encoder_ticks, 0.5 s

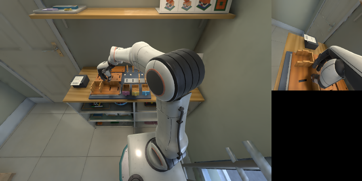R joints -22 13 102 24 39 -61, 603 322 130, 2 4 -100, 64 77 5, 19, tips 21 47 176, 34 87 178, 9 87 178, -14 57 94, -30 55 84. Torso joints 393. Base. Camera 18 148 655, 64 -8 -77, -12 -99 0
1792,2193,3208,2316,2493,1354,19,21,47,176,34,87,178,9,87,178,-14,57,94,-30,55,84,393,0,0,2048

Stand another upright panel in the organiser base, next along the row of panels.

1773,2129,3285,1947,2372,1987,19,21,47,176,34,87,178,9,87,178,-14,58,93,-30,55,84,393,0,0,2048
